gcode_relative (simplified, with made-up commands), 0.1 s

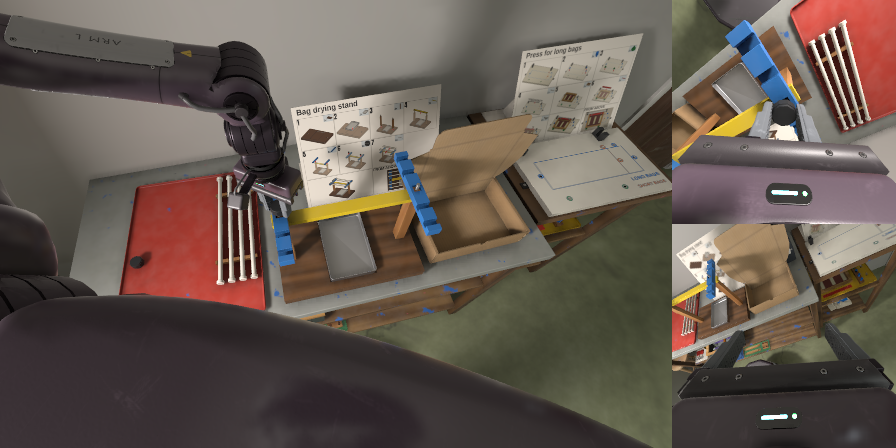R 319 -525 404, 65 42 -64, 33 -91 -26, 110. L 404 232 281, 0 0 -100, 12 99 0, 31. Base. Head 17 60. Camera 116 18 805, 47 15 -87, 30 -96 0

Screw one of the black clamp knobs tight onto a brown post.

T2 G91 G1 X-1.2 Y0.8 Z0.0 A0.0 B0.0 C0.0 S0.4
